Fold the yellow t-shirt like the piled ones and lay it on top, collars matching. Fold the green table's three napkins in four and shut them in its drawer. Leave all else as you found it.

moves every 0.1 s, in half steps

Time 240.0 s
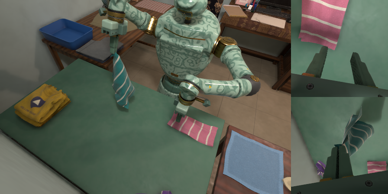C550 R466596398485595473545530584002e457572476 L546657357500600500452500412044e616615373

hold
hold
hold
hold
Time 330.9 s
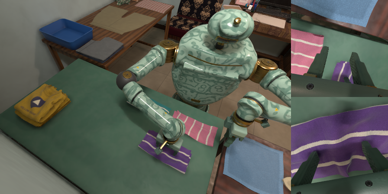C550 R531688327500600500412500548080e482619378 L593655326495598483460483410041e667614327

R501510502
R501506502
hold
R501504502500500500490
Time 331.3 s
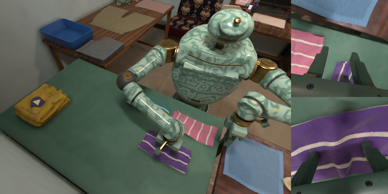C550 R530689327500600500412500548081e482620378 L593655326495598483460483410041e667614327

R501504502500500500490
hold
hold
R501504502500500500490
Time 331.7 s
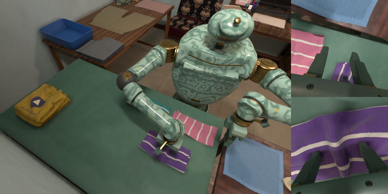C550 R531689327500600500412500548062e482620377 L593655326495598483460483410041e667614327

R501504502500500500490
R500504500500500500490
R500504500500500500490
hold
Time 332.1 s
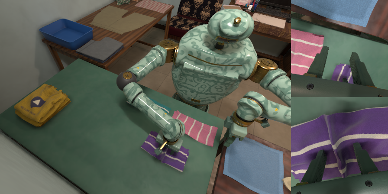C550 R531689327500600500412500548052e482620377 L593655326495598483460483410041e667614327

R499504502500500500490
R499504502500500500490
R501504502500500500503
R500504500500500500492
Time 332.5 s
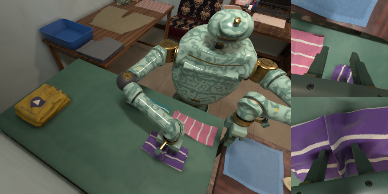C550 R531689327500600500412500548045e482620377 L593655326495598483460483410041e667614327

R498504501500500500490
hold
hold
R501504502500500500490
R501504502500500500490
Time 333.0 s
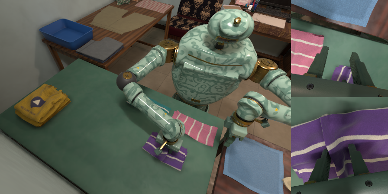C550 R531689327500600500412500548025e482620377 L593655326495598483460483410041e667614327

hold
hold
R499504502500500500490
R499504502500500500490
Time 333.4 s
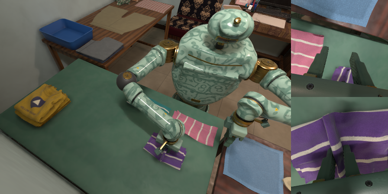C550 R531689327500600500412500548016e482620378 L593655326495598483460483410041e667614327

R500504500500500500503
R500504500500500500495
R501504502500500500491
hold
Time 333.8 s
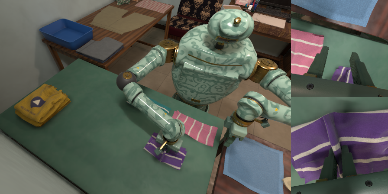C550 R531689327500600500412500548010e482620378 L593655326495598483460483410041e667614327

hold
R501504502500500500495
R501504502500500500495
hold
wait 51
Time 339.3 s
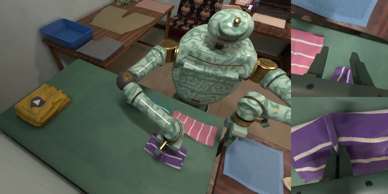C550 R531689327500600500412500548003e482620378 L593655326495598483460483410041e667614327

R500492500
R501480502
R500466500
R501458502
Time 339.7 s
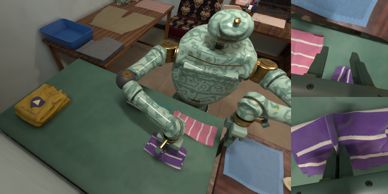C550 R531684327500600500412500548003e481618378 L593655326495598483460483410041e667614327

R501454502
R500456500
R500470500
hold
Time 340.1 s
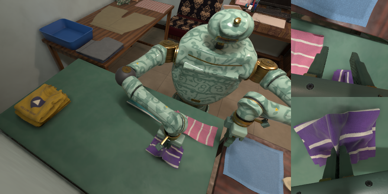C550 R531677327500600500412500548003e481613378 L593655326495598483460483410041e667614327

hold
hold
R499480502
R499460502
R497446503
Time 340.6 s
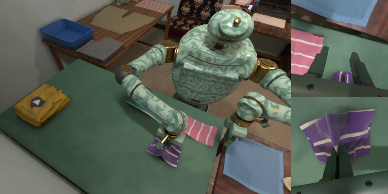C550 R530673327500600500412500548003e481611379 L593655326495598483460483410041e667614327

R495440504
R493436504502496499500
R490436507500492500500
R483440513500488500500
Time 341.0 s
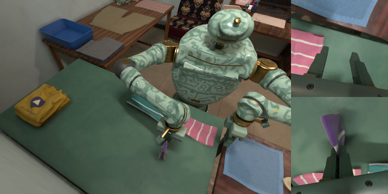C550 R529660328500600500411500545003e480603381 L593655325495598483460483410041e667614327

R476444518500486500500
R473454521500486500500
R477464520501488502500
R485480513
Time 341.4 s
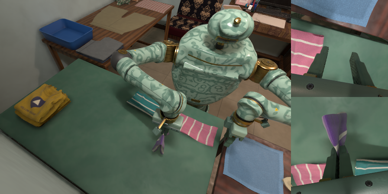C550 R524650332500600499407500536003e477597386 L593655326495598483460483410041e667614327

R495492506502498499500
hold
R501498502500500500500
hold
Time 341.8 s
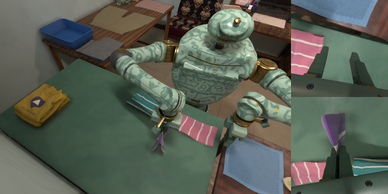C550 R523649333500600500406500535003e476597387 L593655326495598483460483410041e667614327

hold
R500500500
hold
B496500498
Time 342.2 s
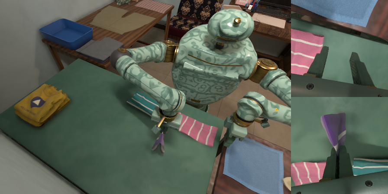C550 R523649333500600500406500535003e476597387 L593655326495598483460483410041e667614327

B486500494
B473501490
B462501485
B452501481
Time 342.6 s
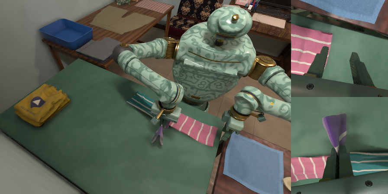C550 R523649344500600500407500538003e478597400 L593655335494598484458483411041e667614334

B444501478
B437502475
B434502474
B433502473
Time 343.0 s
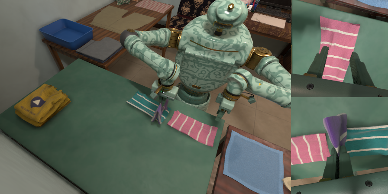C550 R524649374500600500410500544003e483597432 L593655360493598484452483414041e667614354

B435502474
B437502475
B443501478
B451501481
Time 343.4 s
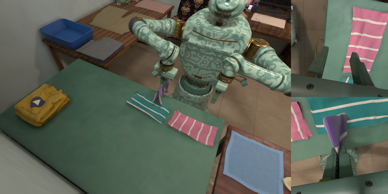C550 R528649405500600500414500551003e491597466 L596655386492598484445482418041e668614374

B461501484
B472500489
B485500494
hold
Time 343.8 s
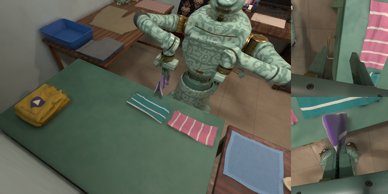C550 R530649420500600500416500554003e495597482 L597654398491598485443482420041e669614384

hold
hold
hold
hold
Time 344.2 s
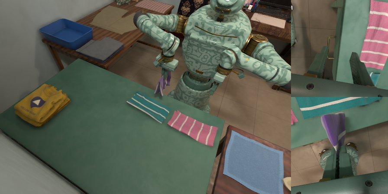C550 R530649419500600500416500554003e495597482 L597655398491598485443483420041e669614384

hold
hold
E500502
E500517
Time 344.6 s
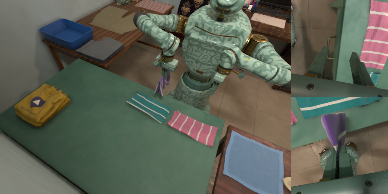C550 R530649419500600500416500554003e495597482 L597655398491598485443483420041e669614384

E500538
E500551
E500544
hold
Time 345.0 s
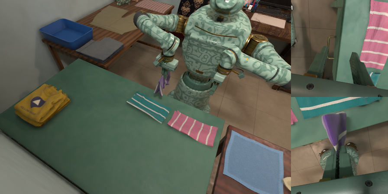C550 R530649419500600500416500554003e495597482 L597655398491598485443483420041e669614384

hold
hold
hold
hold
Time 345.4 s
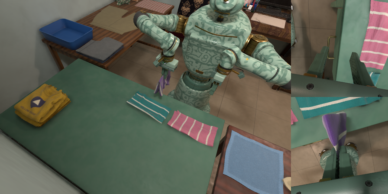C550 R530649419500600500416500554003e495597482 L597655398491598485443483420041e669614384

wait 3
L499500503
L494512515496500502500
L489524526493498504500
L484534534490498508500
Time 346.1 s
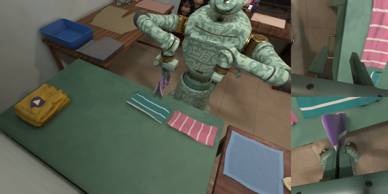C550 R530649419500600500416500554003e495597482 L595658401490598481444479420041e668616384

L482540537490498508500
L480544538489498508500
L478546539487496509497
L476550539487496509500
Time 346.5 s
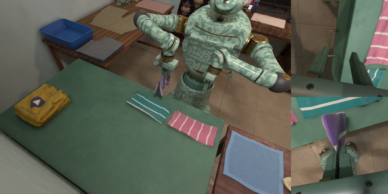C550 R530649419500600500416500554003e495597482 L591668409484595472447468421038e661621384

L476552536487496509500e454538507
L477554533485498510500e455544509
L476556531483498511500e454544512
L477556529483496511500e456544515
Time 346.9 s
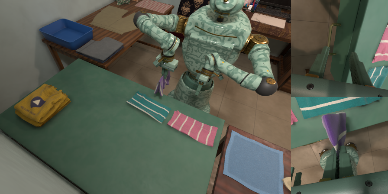C550 R530649419500600500416500554003e495597482 L586680416478590462452456424038e651629386

L479554525483496511500
L481556520483496511500
L482556517483496511500
L487556514483498511500
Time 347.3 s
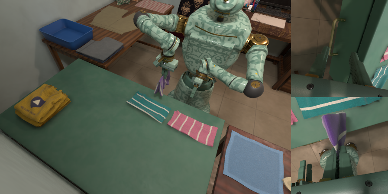C550 R530649419500600500416500554003e495597482 L581692419473582450458443429038e642638390

L490554510483498511497
L495552507485496510500
L496550502487496509500
L492548490
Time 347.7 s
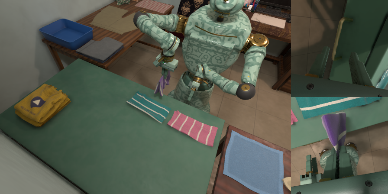C550 R530649419500600500416500554003e495597482 L580703420468575441464433434038e639648394

L487546475496500502496
L483542466
L482538462
L483534466
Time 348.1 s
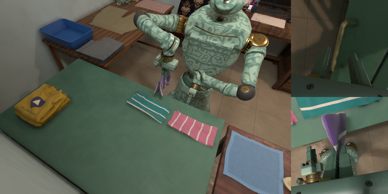C550 R530649419500600500416500554003e495597482 L576713413468574441465433435034e641650395

L485532472
L487528477
L490524482500502500497
L494514489500500500497
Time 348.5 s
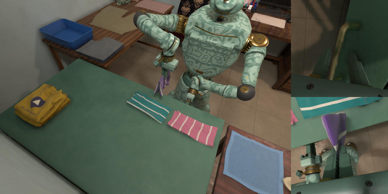C550 R530649419500600500416500554003e495597482 L574718408468574441464433435031e641651395

hold
hold
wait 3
L502500504500500500489
L503502505500500500469
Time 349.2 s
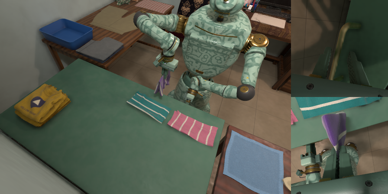C550 R530649419500600500416500554003e495597482 L573719408468574441465433435024e641651395

L503504505
hold
L500498500500502500500
hold
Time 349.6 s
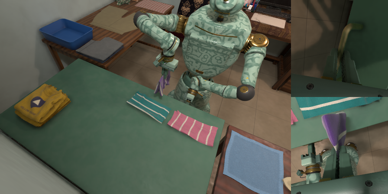C550 R530649419500600500416500554003e495597482 L574719409468575441465433434010e641652396

hold
L504498507
L508498514
L513498523
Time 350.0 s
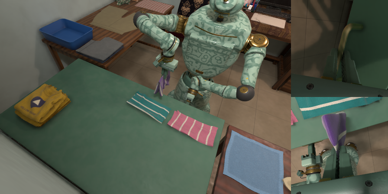C550 R530650419500600500416500554003e495597482 L574719409468574441465433435010e641652396

L516498530
L517498532e497508504
L518498533e496508505
L519498535e499512507
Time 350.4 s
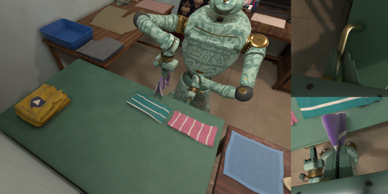C550 R530650419500600500416500554003e495597482 L577719414468574441465433435010e641654397

L520498537e500514509
L520498537
L520498537
L520498537
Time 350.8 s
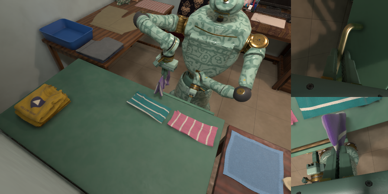C550 R530650419500600500416500554003e495597482 L580719421468574441465433435010e641658399

L519498535
L518498533
L517498532
L515498528
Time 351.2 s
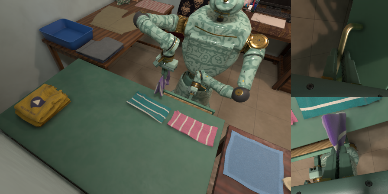C550 R530649419500600500416500554003e495597482 L583719426468574441465433435010e642662401

L513498525e497508506
hold
L506498511
hold
hold
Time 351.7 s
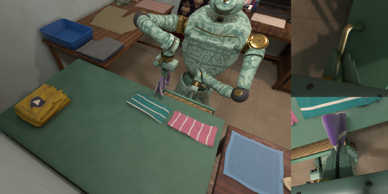C550 R530649419500600500416500554003e495597482 L584719427468574441465433435010e642663402

B496500500
B484500500
B468500500
B454500500
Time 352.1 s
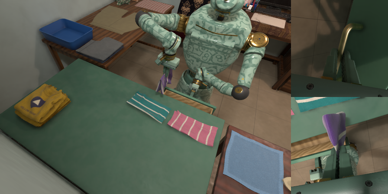C550 R534650426500600500416500554003e498597487 L588719435468574441465433435010e645663407

B448500499
B448500499
B456500500
B469500501
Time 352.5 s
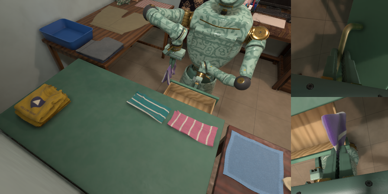C550 R544649445500600500416500554003e508597506 L598719453468574441465433435010e655663426

B485500500
hold
hold
hold
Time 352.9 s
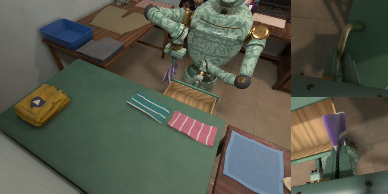C550 R545650446500600500416500554003e510597509 L599719456468574441465433434010e657663429

hold
hold
hold
L500500500500500500500
hold
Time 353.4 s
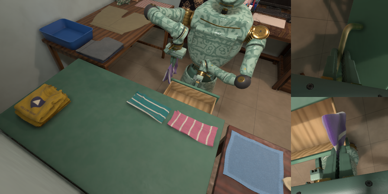C550 R545649446500600500416500554003e510597509 L599719456468574441465433434010e656663429

hold
hold
hold
L500500500500500500526
hold
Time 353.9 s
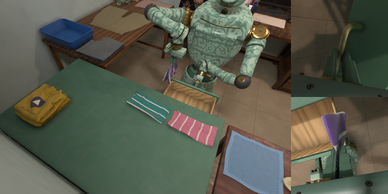C550 R545649446500600500416500554003e510597509 L599719456468574441465433434024e657663429

hold
L501498502
L501496502502500499503
L505486504509500495500
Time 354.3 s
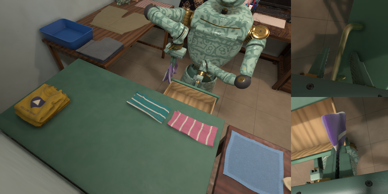C550 R545649446500600500416500554003e510597509 L599719456468575442465434434039e657663429

L507474505518502490500
L509466504522502486500
L513460502522502486504
L520452498520504487500
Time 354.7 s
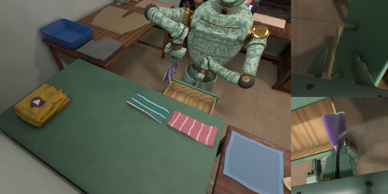C550 R545649446500600500416500554003e510597509 L601713456474585453459447426043e659657425

L526444493519506485500
L528440489516508484500
L529442486515510485504
L530446484509514488500
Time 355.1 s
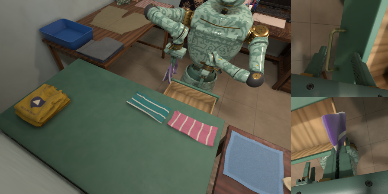C550 R545649446500600500416500554003e510597509 L607701454481592466449461423047e664647418

L530448479505518488500
L532450475503520489500
L532450471501520490504
L532454471500520491500
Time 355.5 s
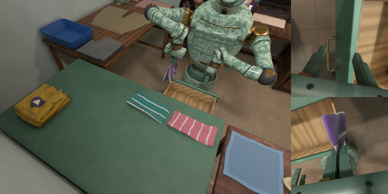C550 R545649446500600500416500554003e510597509 L613690449484594471436468430051e673637413

L532458471500522491500
L533460468498522492500
R504498500 L533462464496520493503
R517502493498500501500 L533464461494520494500
